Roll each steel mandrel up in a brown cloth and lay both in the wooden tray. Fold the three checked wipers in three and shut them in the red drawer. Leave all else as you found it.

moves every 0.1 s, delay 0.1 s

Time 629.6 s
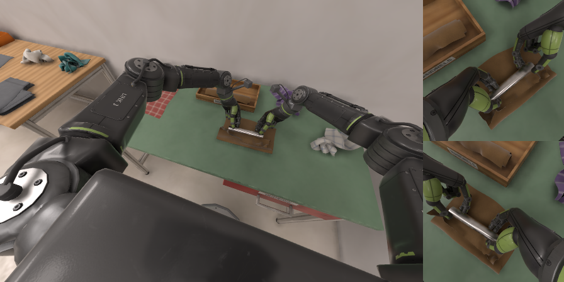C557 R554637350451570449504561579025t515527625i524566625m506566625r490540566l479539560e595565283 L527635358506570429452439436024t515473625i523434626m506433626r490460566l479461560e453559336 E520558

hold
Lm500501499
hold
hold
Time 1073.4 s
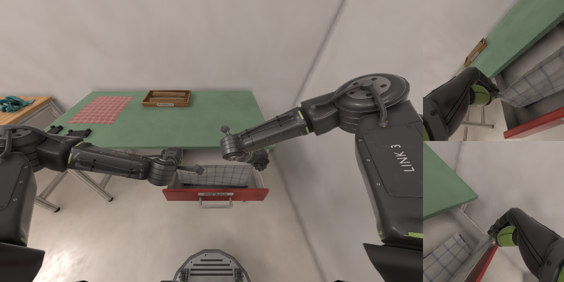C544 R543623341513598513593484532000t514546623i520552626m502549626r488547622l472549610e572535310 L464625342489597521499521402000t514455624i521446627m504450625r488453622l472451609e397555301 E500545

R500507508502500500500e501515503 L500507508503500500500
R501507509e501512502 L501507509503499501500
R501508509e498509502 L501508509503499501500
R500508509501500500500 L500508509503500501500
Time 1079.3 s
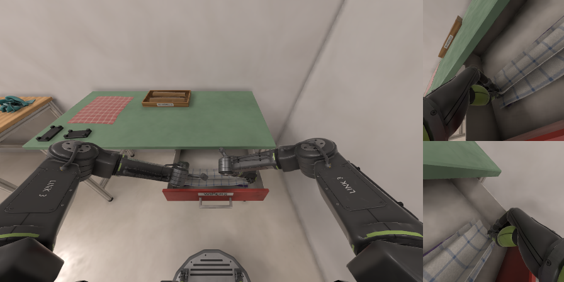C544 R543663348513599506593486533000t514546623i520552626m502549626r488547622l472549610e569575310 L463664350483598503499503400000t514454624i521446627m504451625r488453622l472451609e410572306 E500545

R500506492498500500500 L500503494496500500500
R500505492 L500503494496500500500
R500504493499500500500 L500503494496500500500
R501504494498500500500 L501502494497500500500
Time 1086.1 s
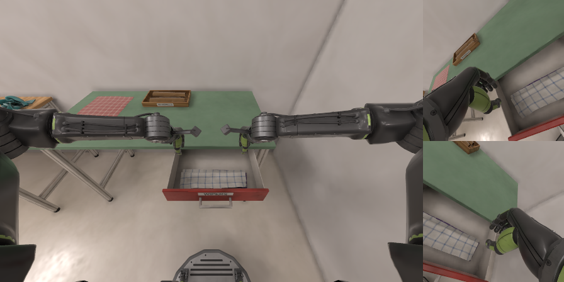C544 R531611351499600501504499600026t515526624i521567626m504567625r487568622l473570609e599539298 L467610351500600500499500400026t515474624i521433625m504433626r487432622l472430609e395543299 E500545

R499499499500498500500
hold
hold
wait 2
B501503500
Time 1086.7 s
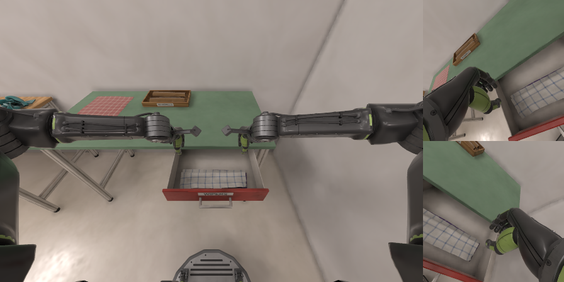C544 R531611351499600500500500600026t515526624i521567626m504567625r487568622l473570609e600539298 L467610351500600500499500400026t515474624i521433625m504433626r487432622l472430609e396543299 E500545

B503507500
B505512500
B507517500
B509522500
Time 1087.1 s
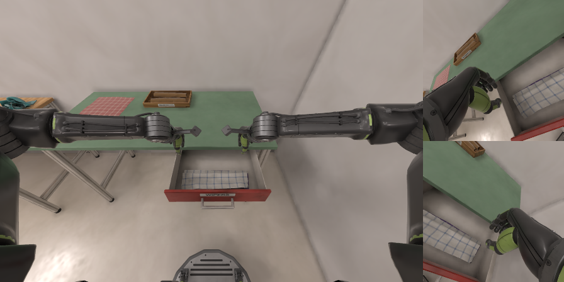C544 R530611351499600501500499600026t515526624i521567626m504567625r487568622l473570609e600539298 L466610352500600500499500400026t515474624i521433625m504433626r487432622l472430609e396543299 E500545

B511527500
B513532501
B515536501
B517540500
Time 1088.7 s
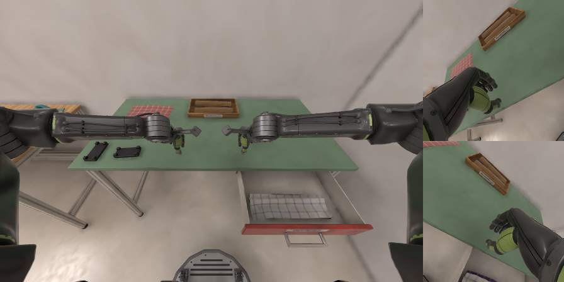C544 R531611351499600500500500600026t515526624i521567626m504567625r487568622l473570609e603539296 L467610351500600500499500400026t515474624i521433625m504433626r487432622l472430609e399543298 E500545

B528568500
B528567500
B528567501
B527566501
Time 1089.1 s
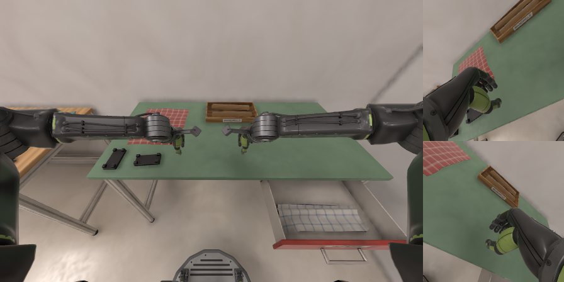C544 R531611351499600500500500600026t515526624i521567626m504567625r487568622l473570609e603539296 L467610351500600500499500400026t515474624i521433625m504433626r487432622l472430609e399543298 E500545

B526565501
B526563500
B525560500
B524557501
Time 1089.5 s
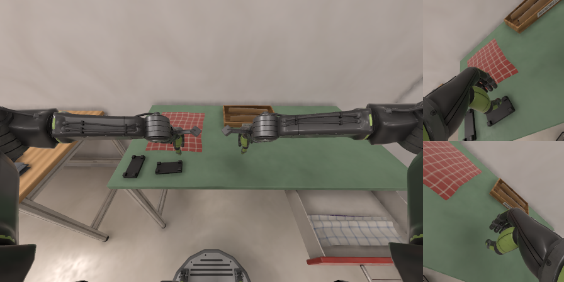C544 R531610351500600500500500600026t515526624i521567626m504567625r487568622l473570609e603539296 L467610351500600500499500400026t515474624i521433625m504433626r487432622l472430609e399543298 E500545

B522555501
B521552500
B520548500
B519544501
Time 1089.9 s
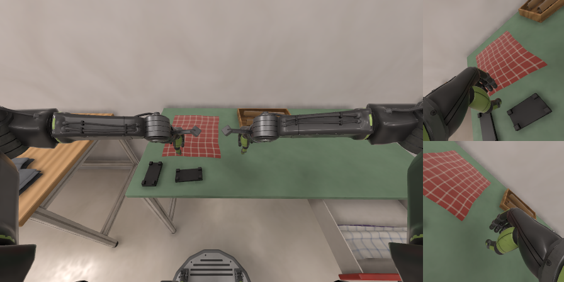C544 R531611351500600500500500600026t515526624i521567626m504567625r487568622l473570609e603539297 L467610351500600500499500400026t515474624i521433625m504433626r487432622l472430609e399543298 E500545

B517541501
R502499499 B515537500
B513532500
B511527500
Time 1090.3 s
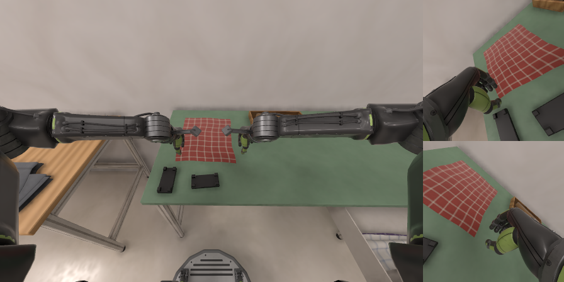C544 R531611351500600500500500600026t515526624i521567626m504567625r487568622l473570609e602539297 L467610351500600500499500400026t515474624i521433625m504433626r487432622l472430609e398543298 E500545

B509522500
B507517500
B505513500
B503508500
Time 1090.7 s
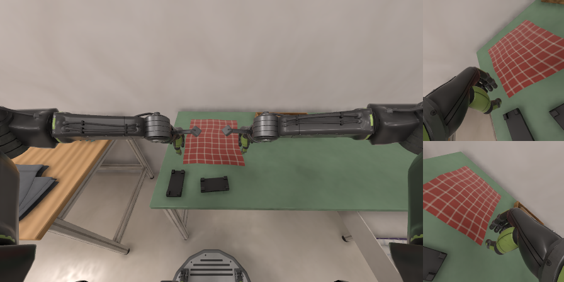C544 R531610351500600500500500600026t515526624i521567626m504567625r487568622l473570609e601539297 L467610351500600500499500400026t515474624i521433625m504433626r487432622l472430609e397543299 E500545

hold
hold
hold
hold
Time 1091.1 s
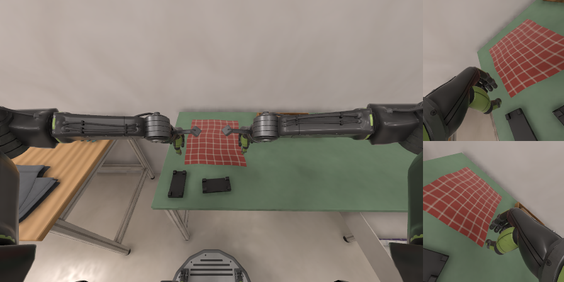C544 R531610351499600500500500600026t515526624i521567626m504567625r487568622l473570609e600539298 L467610351500600500499500400026t515474624i521433625m504433626r487432622l472430609e396543299 E500545

hold
hold
hold
hold
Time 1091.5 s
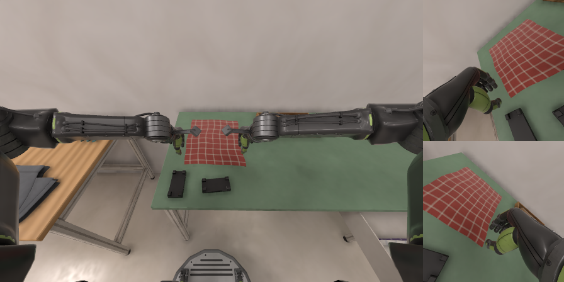C544 R531610351499600500500500600026t515526624i521567626m504567625r487568622l473570609e600539298 L466610351500600500499500400026t515474624i521433625m504433626r487432622l472430609e396543299 E500545

hold
E500508
E500525
E500540
E500540
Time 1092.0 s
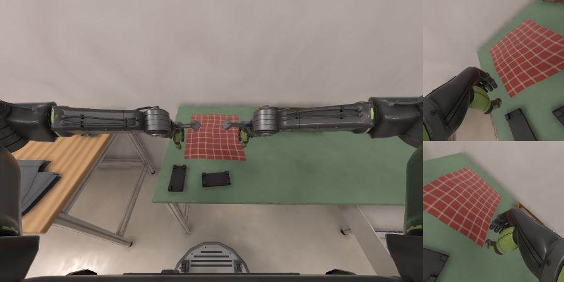C546 R531610351499600500500500600026t515526624i521567626m504567625r487568622l473570609e600539298 L466610352500600500499500400026t515474624i521433625m504433626r487432622l472430609e395542299 E500547

hold
hold
hold
hold
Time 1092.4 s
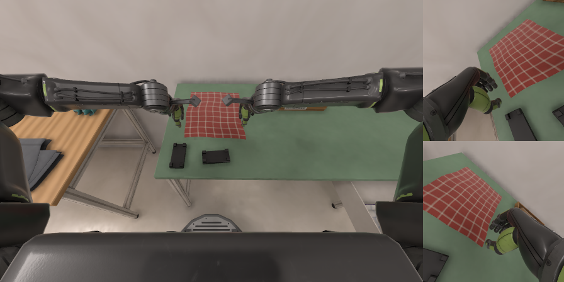C554 R530608353499600500500500600026t515526624i521567626m504567625r487568622l473570609e600536300 L466607353500600500499500400026t515474624i521433625m504433626r487432622l472430609e395540301 E500555

hold
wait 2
R503506503 L503507505
R506514506 L506514511
R508520508 L508520514
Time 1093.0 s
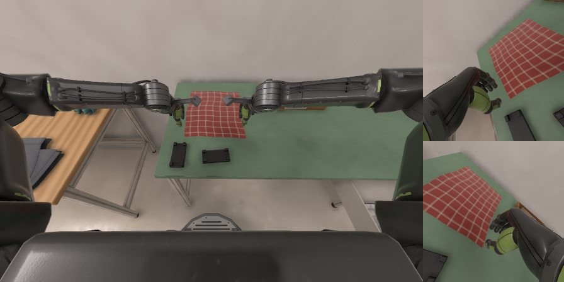C554 R531610355499600500500500600026t515526624i521567626m504567625r487568622l473570609e600537301 L467610355500600500500500400026t515474624i521433625m504433626r487432622l472430609e396540302 E500555

R508522508 L508523514
R506524506 L507525511
R504525504e496514505 L505525508501500500500e513513507
R502526502500501499500e495512505 L502525504
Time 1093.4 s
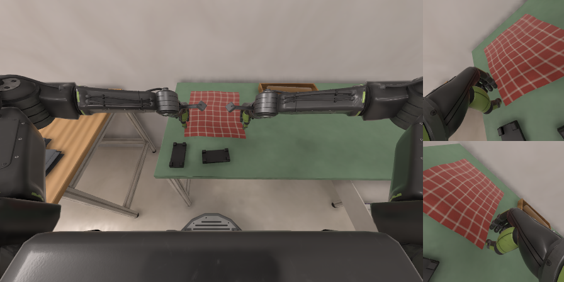C554 R534620358499600500500500600026t515526624i521567626m504567625r487568622l473570609e600543301 L470620361500600499499499400026t515474624i521433625m504433626r487432622l472430609e401547306 E500555

R501526500e493514506 L501524500
R500524499 L500522499
R500519500 L500518500
R500512499 L500512498
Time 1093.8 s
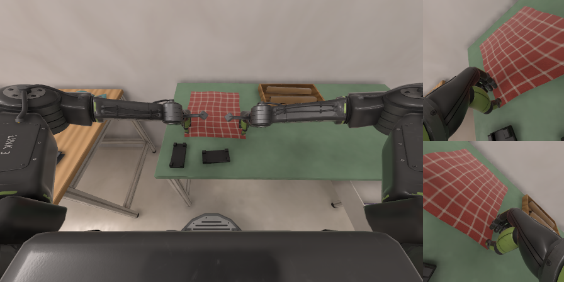C554 R534632358500600500501500600026t515526624i521567626m504567625r487568622l473570609e598549303 L471631362500600500500500400026t515474624i521433625m504433626r487432622l472430609e404553308 E500555

hold
hold
hold
R500501499 L499501500
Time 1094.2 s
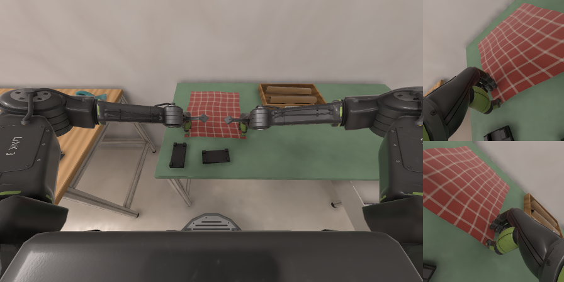C554 R534634358500600500501500600026t515526624i521567626m504567625r487568622l473570609e597551303 L471633362500600500499500400026t515474624i521433625m504433626r487432622l472430609e405555308 E500555

R500503499 L500503501
R500504499 L500504501
R500504499 L500504500
R500504499 L500504499
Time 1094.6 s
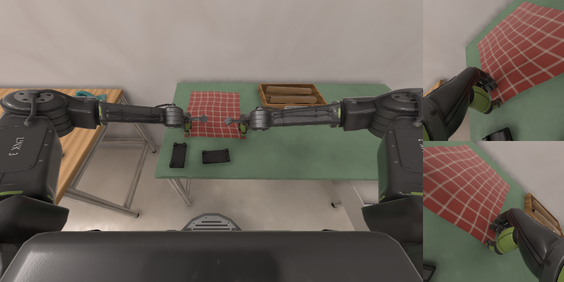C554 R534635358500600500501500600026t515526624i521567626m504567625r487568622l473570609e597552303 L471635362500600500499500400026t515474624i521433625m504433626r487432622l472430609e405555308 E500555

R500504499 L500503500
L500502500
hold
hold
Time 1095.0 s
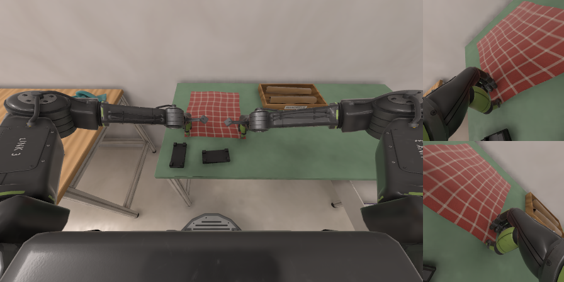C554 R534637359500600500501500600026t515526624i521567626m504567625r487568622l473570609e597553304 L471636363500600500499500400025t515474624i521433625m504434625r487432622l472430609e406556308 E500555

Rt500505500i500494500m500495500r500494500l500495500 Lt500496500i500504500m500504500r500505500l500505500
R500501499
Rt500505500i500494500m500495500r500494500l500495500 Li500504500m500504500r500506500l500505500
Rt500504500i500494500m500495500r500494499l500495500 Lt500496500i500504500m500504500r500506500l500505500
Rt500504500i500494500m500495500r500494500l500495500 Li500504500m500504500r500506500l500505500
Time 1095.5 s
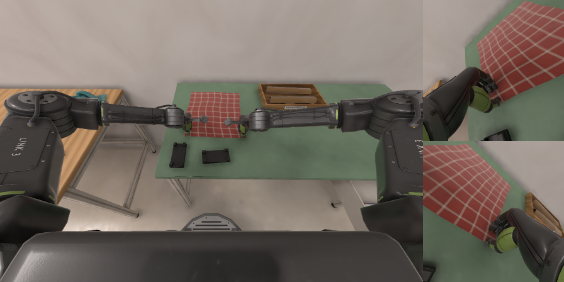C554 R534637359500600500501500600017t515530624i521562626m504562625r487562622l473565609e597553304 L471636363500600500499500400018t515471624i521437625m504437625r487437622l472435609e406557308 E500555

Rt500505500i500493499m500495500r500494500l500495500 Lt500497500i500504500m500504500r500506500l500505500
Rt500506500i500492499m500495500r500495500l500495500 Lt500496500i500504500m500504500r500506500l500505500
Rt500506500i500493499m500495500r500494500l500495500 Li500504500m500504500r500506500l501505500
Rt500507499i500493499m500494500r500494500l500495500 Lt500496500i500504500m500504500r500506500l501505500
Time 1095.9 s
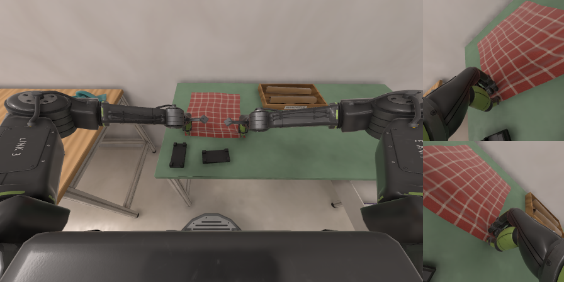C554 R534637359500600500501500600008t515533625i521556626m504556626r487554622l473558609e597553304 L471636363500600500499500400010t515467624i521442625m504442625r487445622l472441609e406557308 E500555

Rt500508499i500497499m500494500r501494500l500495500 Lt500496500i500504500m500504500r500506500l500505500
Rt501508499m500494500l500495500 Lt500495500i500504500m500504500l500505500
Rt501507500l500495500 Lt500495500i500504500m500504500l500505500
Rt501508498i499495499m501498499 Lt500494500i500504500m500505500
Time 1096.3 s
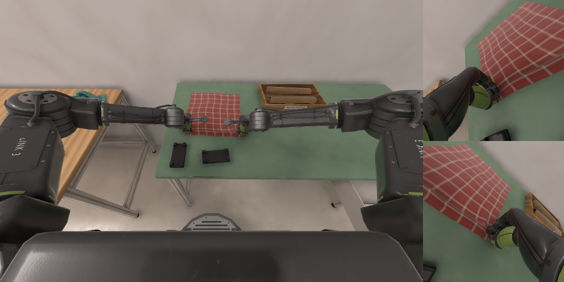C554 R534637359500600500501500600000t514539625i521552626m504549626r488547622l472552609e597553304 L471636363500600500499500400002t515464625i521447625m504447625r487452622l472448609e406557309 E500555

Rt502518492i499489496m501495497 Li500505500m500505500
Rt503528486i498483493m501492495 Lt500496499m500501500
Rt504528485i498483492m501492495 Lt501483495i499508497m500505498
Rt504526487 Lt502472489i499513495m501508496
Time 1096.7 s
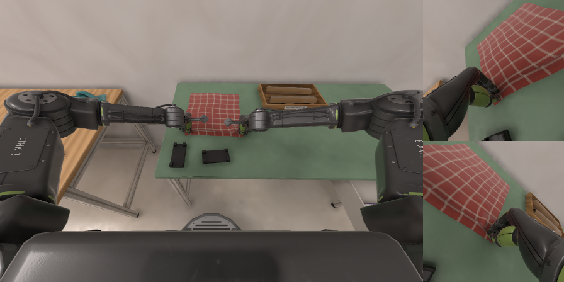C554 R534637359500600500501500600000t515545624i522550625m504547625r488547622l472549609e597554304 L471636363500600501499501400000t515464626i521449626m504449626r487453622l472451609e406556309 E500555

Ri496484493 Lt504464483i498517492m501510494
Lt504464483
Rt503524487 Lm501510495
hold
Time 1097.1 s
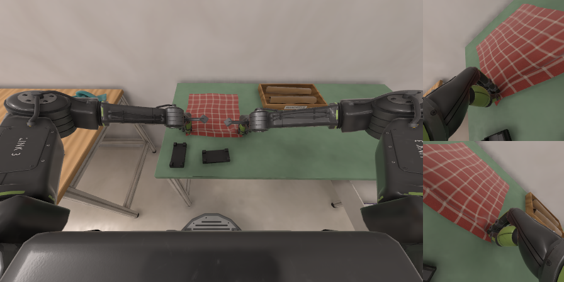C554 R534637359500600500501500600000t516547623i523552626m507547625r488547622l472549609e597554304 L471636363500600500499500400000t516462625i523449626m504450625r487453622l472451609e406556309 E500555

hold
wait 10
R500498499 L499498499
R500494500 L499495499
R500490500 L500491499
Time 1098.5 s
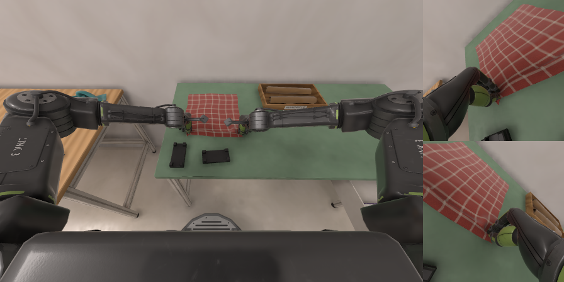C554 R534637359500600500501500600000t516547623i523552626m507547625r488547622l472549609e597553304 L471635363500600500499500400000t516461625i523449626m504452625r487453622l472451609e406556308 E500555

R500487499 L500488499
R500487499 L500487500
R500488500e500491500 L500487500e500498500
R499489500t500505498i498493497m497501499r500504500l500502500e500491500 L500489500e501492501
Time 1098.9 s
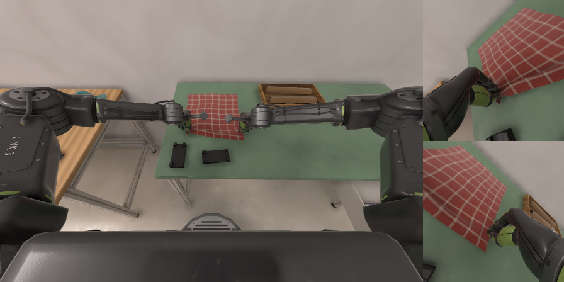C554 R535632359500600500501500600000t516547623i523552626m507547625r488547622l472549609e598551303 L471632363500600500500500400000t516461625i523449626m504452625r487453622l472451609e405554308 E500555

R499491500l500504500e498494501 L499492500
R500494499t501511496i498490496m498499499 L500494499
Rt502513495i498488495m500498499
Rt501505498i499493497m500501500
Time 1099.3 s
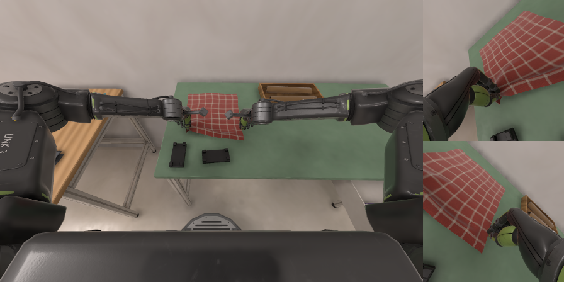C554 R535628359500600500501500600000t514548623i522553626m504548624r488551622l472552609e598547303 L471627363500600500499500400000t516461625i523449626m504452625r487453622l472451609e405551308 E500555

Rt500496500i499497499m500502501
Rm499502501
Rt500498500
hold
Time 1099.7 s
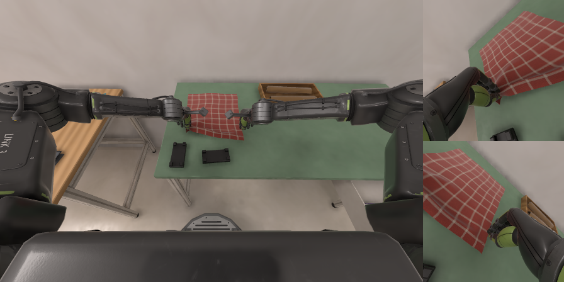C554 R535628359500600500501500600000t515546622i522553626m504548625r488551622l472553609e598547303 L471627363500600500500500400000t516460625i523449626m504452625r487453622l472451609e405551308 E500555

R499499499t500499500i500497499
hold
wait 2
R498500497t500497500i500499500m499504501r499502500l500502500
R496501495501500500500t499489501i501507501m499511502r499508500l499508500
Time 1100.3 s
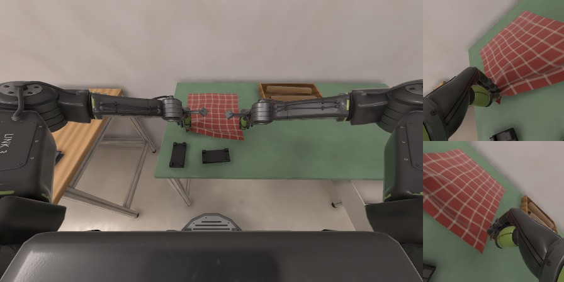C554 R534628359500600500501500600000t514546622i523553626m503548625r488551622l472553609e598547303 L471627363500600500499500400000t516460625i523449626m504452625r487453622l472451609e405551308 E500555

R495501494t499481501i500512500m499513501r500515500l500514500
R496502494501500500500t500482501i500516501m500516501r501511500l500511500
R496503494501500500500i499513500m501511500r500508500l500508500
R496503495502500500500i499505499r500505500l501505500
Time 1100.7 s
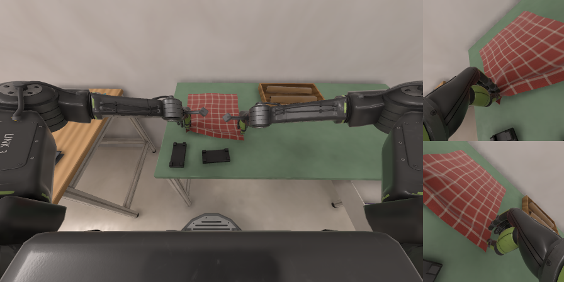C554 R532629357500600501501499600024t514527623i523566627m502565626r488564622l472566609e597548304 L471627363500600500499500400000t516460625i523449626m504452625r487453622l472451609e405551308 E500555

R497503496t501499501
R498504497501500500500m501500499
R499504498l500501500
R500505499t500501500
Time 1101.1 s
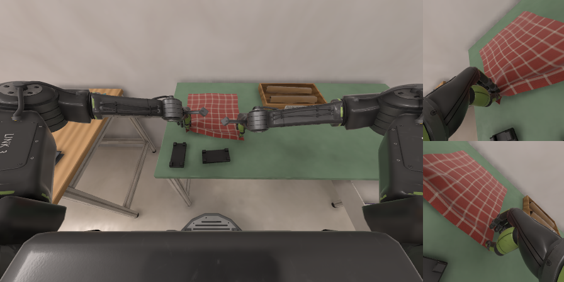C554 R531631356500600503501497600029t514524624i522569626m504569625r488568622l473570609e597550304 L471627363500600500499500400000t516460625i523449626m504452625r487453622l472451609e405551308 E500555

R501505499t501501500i499499500m500499500
R500504499
R500501499
Rt500501500
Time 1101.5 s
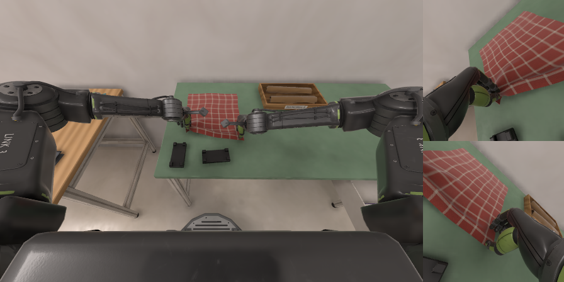C554 R531633356500600503501497600028t515525624i521568626m504568625r488569622l473570609e596552304 L471627363500600500499500400000t516460625i523449626m504452625r487453622l472451609e405551308 E500555

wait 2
R500501499
R500503499
R499505499
R499505500
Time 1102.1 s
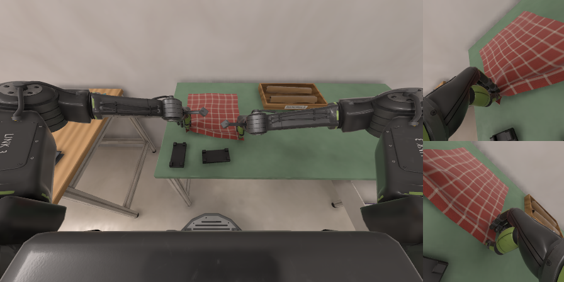C554 R531635356500600503501497600027t515526624i521568626m504568625r488569622l473570609e596553304 L471627363500600500499500400000t516460625i523449626m504452625r487453622l472451609e405551308 E500555

R499504500
R500503499
hold
hold
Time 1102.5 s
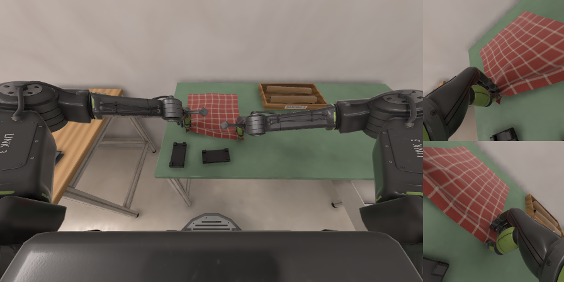C554 R531636356500600503501497600027t515526624i521568626m504568625r488569622l473570609e596554305 L471627363500600500499500400000t516460625i523449626m504452625r487453622l472451609e405551308 E500555

R500503499
L500499500
Rt501504500i500494499m500495500r500495500l500495500
Rr500494500
Ri500494500m500495500r500494500l500495500
Rt500503500i500496500m500495500r500494500l500494500
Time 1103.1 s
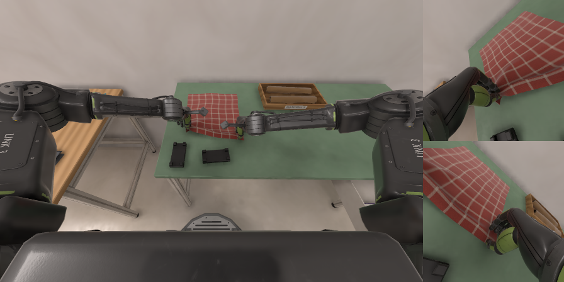C554 R531636356500600503501497600021t515528624i521563625m504564625r488565622l473566609e596554305 L471627364500600500499500400000t516460625i523449626m504452625r487453622l472451609e405551308 E500555

Rt500503500i500496500m500495500r500494500l500494500
Rt500503500i500495500m500495500r500494500l500494500
Rt500504500i500496500m500495500r500494500l500494500
Ri500495500m500495500r500494500l500494500
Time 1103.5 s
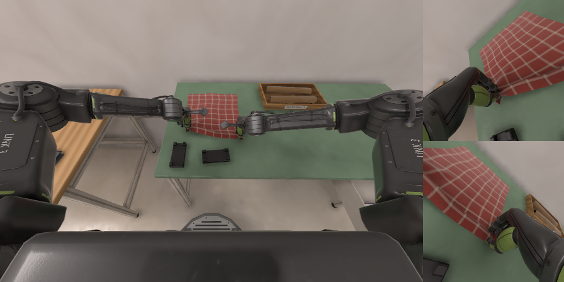C554 R531636357500600503501497600013t515531624i521558625m504558625r488557622l472559610e596554305 L471627364500600500499500400000t516460625i523449626m504452625r487453622l472451609e405551308 E500555

Rt500504500i500495500m500495500r500494499l500494500
Rt500504500i500495500m500495500r500494499l500494500
Rt501505500i500494499m500494500
Rt501506500i500494499m500494500
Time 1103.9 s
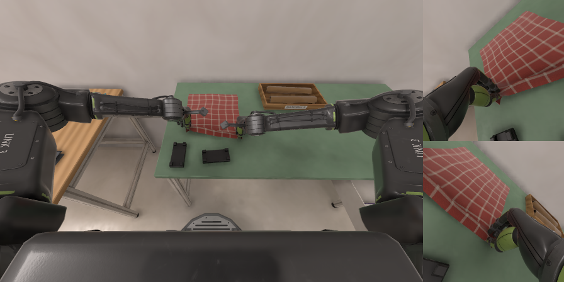C554 R531636357500600503501497600005t514533624i521553626m504552626r487549621l472552610e596554305 L471627364500600500499500400000t516460625i523449626m504452625r487453622l472451609e405551308 E500555

R501503498t501506499i500497499m500497499
Rt502518494i499491497m501495497
Rt503529488i498485494m501492495
Rt504533485i498483492m501490495
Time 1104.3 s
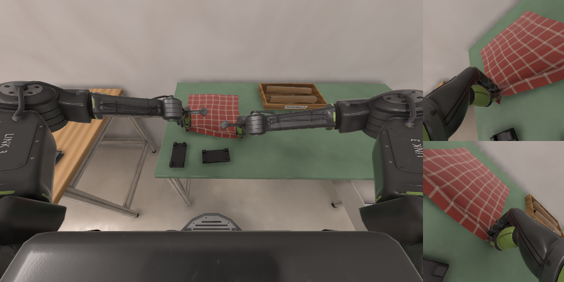C554 R531636357500600504501496600000t515535625i521550625m504550626r487547621l472550610e596554305 L471627364500600500499500400000t516460625i523449626m504452625r487453622l472451609e405551308 E500555

hold
Ri498483492
hold
Rm502490495
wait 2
R501497500
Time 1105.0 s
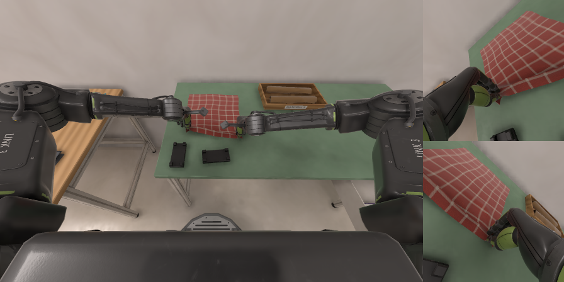C554 R531636357500600504501496600000t515536625i522550625m503549626r487547621l472549610e596554305 L471627364500600500499500400000t516460625i523449626m504452625r487453622l472451609e405551308 E500555

R502492502 L500497500
R502486504e501489500 L500495500
R502482505e502488500 L500494500
R502480506501500500500e501488499 L500493499501500500500
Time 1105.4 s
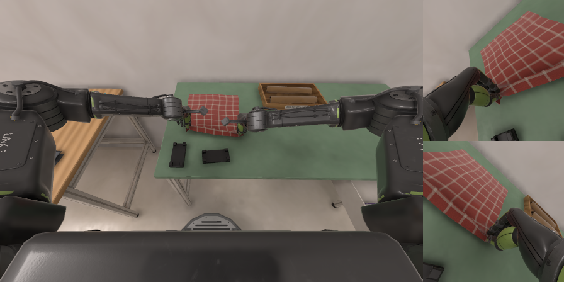C554 R532632358500600503501497600000t515536625i522549625m504549626r487547621l472549610e596552304 L471626364500600500500500400000t516460625i523449626m504452625r487453622l472451609e405550308 E500555

R502479507 L500491500
R502479506501500500500 L500489501502500500500
R502478507 L500486502
R502479507501500500500 L500484502502500500500
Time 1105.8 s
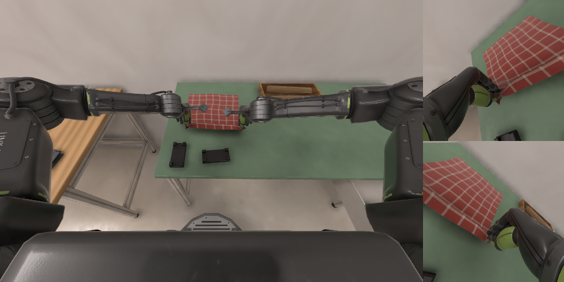C554 R532624361500600505501495600000t515536625i522549625m504549626r487547621l472549610e597546304 L471623364500600502500502400000t516460625i523449626m504452625r487453622l472451609e404549307 E500555

R501479507 L499482502503500500500
R501480506501500500500 L499481503
R501481506e500489499 L499481503502500500500
R501483506501500500500e498489500 L500481503
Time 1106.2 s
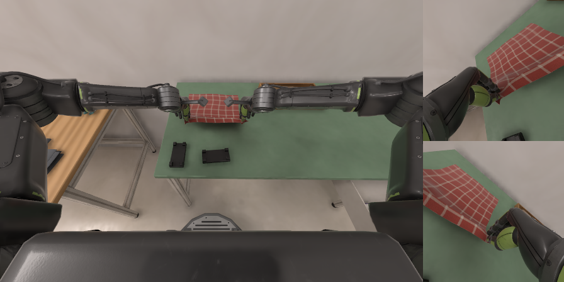C554 R533615365500600506501494600000t515536625i522549625m504549626r487547621l472549610e598542303 L471615366500600505499505400000t516460625i523449626m504452625r487453622l472451609e403546307 E500555

R501487505501500500500 L500484502501500501500
R501492502 L500490501
L500496499501500500500
hold
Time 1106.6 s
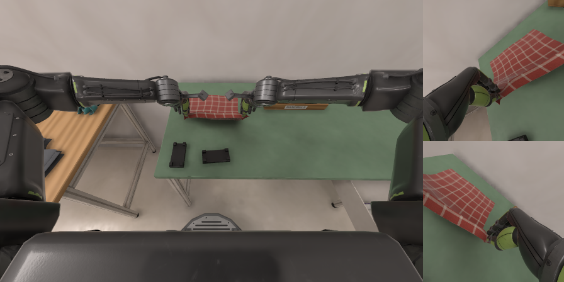C554 R533611367500600507501493600000t515536625i522549625m504549626r487547621l472549610e598539302 L471610367500600507499507400000t516460625i523449626m504452625r487453622l472451609e403543306 E500555

hold
L499499499
hold
L499499499
hold
L499499499
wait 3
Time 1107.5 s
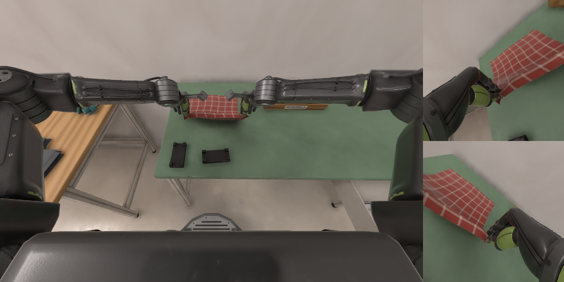C554 R533611367500600507501493600000t515536625i522549625m504549626r487547621l472549610e598539302 L471610367500600507499507400000t516460625i523449626m504452625r487453622l472451609e403543306 E500555

R500498499 L499498499
R500492501501500500500 L500492501
R500485502 L500485502501500500500e502491500
R500480503501500500500 L500480503
R500478503501500500500 L500478503501500500500
